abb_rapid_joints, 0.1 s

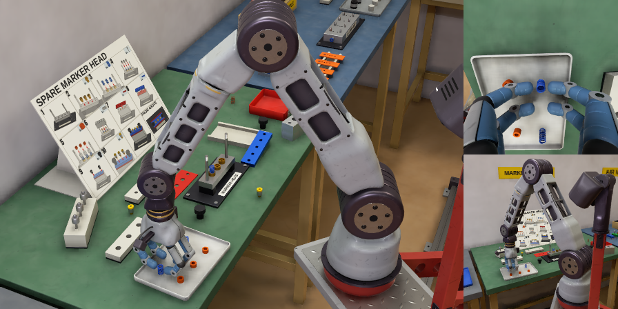R joints 25 26 126 0 29 27, 686 -187 10, -1 0 -100, 61 -80 -1, 20, tips 18 -18 131, 18 18 131, -18 18 131, -18 -18 131. Torso joints 378. Base. Camera 1003 909 1078, -33 -76 -56, -91 41 0
MoveAbsJ [25.4,25.7,125.6,-0.1,29.1,27.3], vmax, fine, tool0;
g_MoveTo 19.6;
Set_thumb [18.4,-17.8,130.6];
Set_index [18.4,17.8,130.6];
Set_middle [-18.4,17.6,131.0];
Set_ring [-18.4,-17.6,130.8];
Set_torso [377.5];
Set_base [0.0,0.0,0.0];

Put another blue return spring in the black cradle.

g_MoveTo 15.6;
Set_thumb [18.4,-14.8,130.6];
Set_index [18.4,14.8,130.6];
Set_middle [-18.4,13.6,131.0];
Set_ring [-18.4,-13.6,130.8];
Set_base [-0.1,0.1,0.0];
